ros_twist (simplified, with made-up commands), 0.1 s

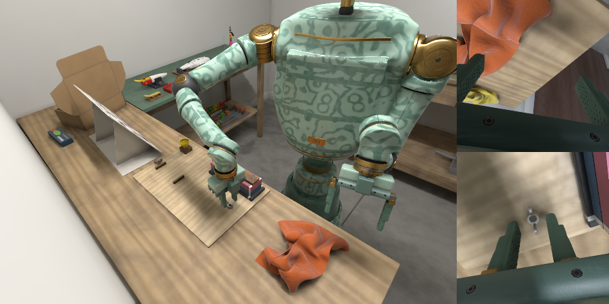R 437 -196 44, -1 0 -100, -91 41 1, 32. L 419 156 143, 42 0 -91, 0 100 0, 110. Base. Camera 891 101 677, -66 -41 -62, -48 87 -7

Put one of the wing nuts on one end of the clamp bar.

right_twist: {linear: {x: -0.004, y: -0.001, z: -0.055}, angular: {x: 0.00, y: 0.00, z: 0.00}}
right_gripper: {position: 0.032}
left_twist: {linear: {x: 0.000, y: 0.000, z: 0.000}, angular: {x: 0.00, y: 0.00, z: 0.00}}
left_gripper: {position: 0.110}
cmd_vel: {linear: {x: 0.000, y: 0.000}, angular: {z: 0.00}}
